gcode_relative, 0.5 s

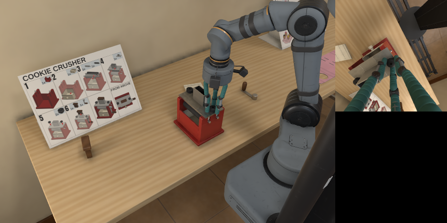R 399 11 162, 1 0 -100, -98 -19 -1, 26. Base. Camera -187 591 872, 62 -40 -67, -55 -83 -1

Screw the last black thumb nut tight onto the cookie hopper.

G91 G1 X0.0 Y0.0 Z0.0 A0.3 B0.4 C-59.4 S18.3
